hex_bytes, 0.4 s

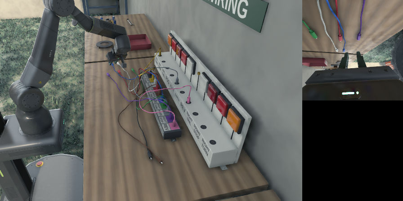R -233 646 1316, -38 74 56, -82 0 -57, 24. Base. Camera 1520, 0 58 82, 100 0 0

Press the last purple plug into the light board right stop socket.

92494F9718F75978DDC6F800800800
